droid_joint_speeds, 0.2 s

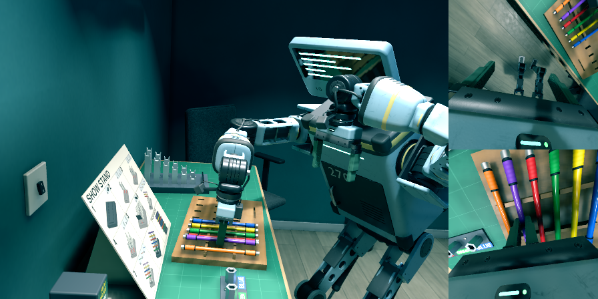R joints 122 3 -97 60 -91 85 -87, 613 -9 51, 8 -6 -100, -58 -82 0, 9. L joints 153 42 -88 114 122 -101 76, 398 169 289, 0 0 -100, 0 -100 0, 110. Torso joints 352. Base. Camera 1175 856 601, -52 -81 -27, -85 52 6

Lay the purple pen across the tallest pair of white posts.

[0.15, 0.11, 0.06, -0.19, 0.05, 0.14, 0.06, 1.00, 0.00, -0.01, 0.00, -0.01, 0.00, 0.00, 0.00, 0.00, 0.000, 0.000, 0.000, 0.00]
